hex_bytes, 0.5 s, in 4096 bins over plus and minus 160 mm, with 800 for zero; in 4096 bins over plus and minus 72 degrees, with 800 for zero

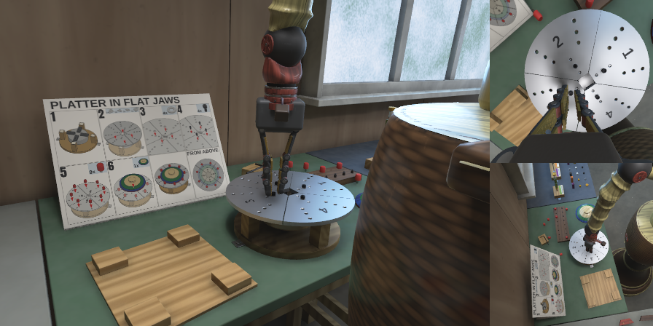R 72 263 651, 0 100 0, 100 0 -1, 13. Camera 1202, 1 32 95, 100 -3 0

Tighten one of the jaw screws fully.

7F78097B67FD801925E6C
